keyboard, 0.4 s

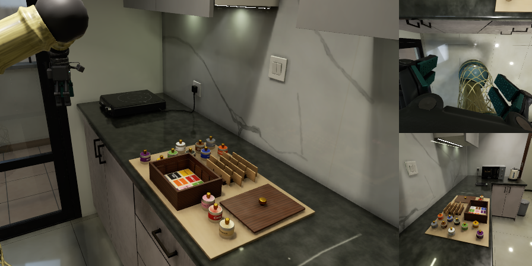R -520 393 1205, 1 100 0, 26 0 -96, 112. Base. Camera 656, 1 39 92, 100 -3 0

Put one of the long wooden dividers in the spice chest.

B 89 0 0.1
